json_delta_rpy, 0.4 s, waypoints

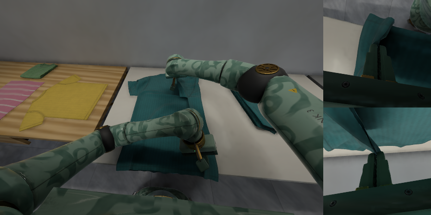R 731 -39 91, 69 -11 -72, 0 99 -15, 2. L 275 -149 44, -25 -47 -84, 0 87 -49, 2. Base. Camera 165 6 489, 62 5 -78, 8 -100 0

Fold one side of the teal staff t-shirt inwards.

{"right": {"position": {"x": -1.3, "y": 24.1, "z": -32.1}, "rotation": {"roll": -0.5, "pitch": 1.4, "yaw": -0.4}, "grip": 0.00}, "left": {"position": {"x": -0.1, "y": 17.9, "z": -7.0}, "rotation": {"roll": 0.0, "pitch": 0.1, "yaw": 0.0}, "grip": 0.00}, "base": {"forward": 0.1, "left": -0.2, "turn_left": 0.0}}
